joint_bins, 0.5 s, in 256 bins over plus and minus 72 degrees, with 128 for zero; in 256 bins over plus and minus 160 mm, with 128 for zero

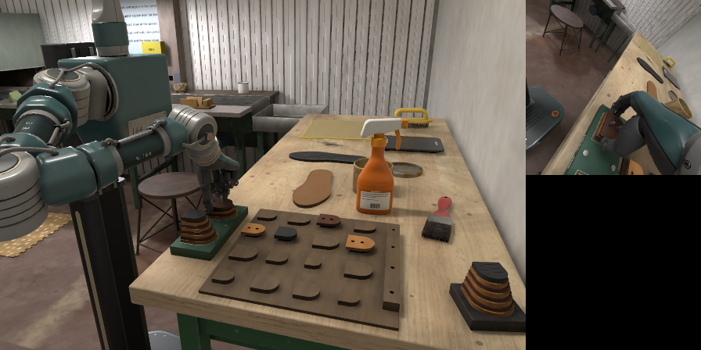R joints 70 55 -78 135 92 -60 -23, 318 -24 952, 1 0 -100, -15 99 0, 46, tips 15 15 124, 23 77 125, 7 77 125, -10 43 56, -22 41 51. Torso joints 694. Camera 781 -703 1314, -42 84 -35, 90 44 -3

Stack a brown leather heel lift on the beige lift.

128 128 128 128 128 128 128 133 127 116 129 129 135 129 128 135 129 128 128 128 128 128 128 128
